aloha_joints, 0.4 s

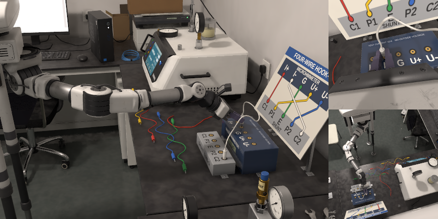R joints 53 90 -95 70 -120 35 38, 1020 -210 138, 82 -6 -56, -7 -100 1, 11. Torso joints 621. Camera 418 -1430 804, 22 88 -42, 97 -24 -1
[0.927, 1.564, -1.666, 1.222, -2.089, 0.613, 0.665, 0.10, 0.621]

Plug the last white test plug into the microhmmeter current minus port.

[0.923, 1.554, -1.671, 1.216, -2.098, 0.608, 0.667, 0.00, 0.621]
